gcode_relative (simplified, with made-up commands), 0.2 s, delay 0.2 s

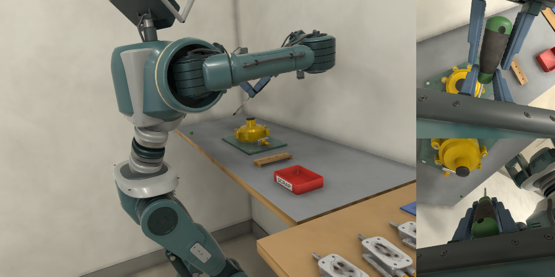R 414 12 238, -52 51 -69, -70 -71 0, 40. L 397 29 218, 45 -46 -76, -71 -70 0, 26. Base. Camera -234 -866 380, 41 87 -29, 88 -45 -11

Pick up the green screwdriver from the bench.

T1 G91 G1 X0.0 Y0.0 Z0.0 A0.0 B0.0 C0.0 S0.0
T2 G91 G1 X-0.4 Y-0.2 Z-0.1 A0.0 B0.0 C0.0 S0.6
